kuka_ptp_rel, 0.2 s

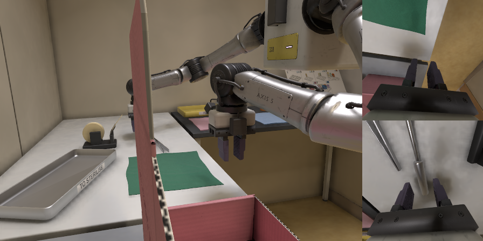R joints 56 40 -71 82 66 -82 -61, 567 -276 51, 0 0 -100, 98 17 0, 45. L joints 19 53 -43 137 53 -103 -20, 311 246 102, 0 0 -100, -99 -13 0, 26. Torso joints 382. Base. Camera 464 819 313, -7 -97 -21, -100 7 -3

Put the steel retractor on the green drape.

R: PTP_REL {A1 -0.78, A2 -0.41, A3 -0.19, A4 -1.12, A5 -0.49, A6 1.09, A7 -0.52}
L: PTP_REL {A1 -0.04, A2 0.05, A3 0.01, A4 0.05, A5 0.01, A6 0.02, A7 0.02}
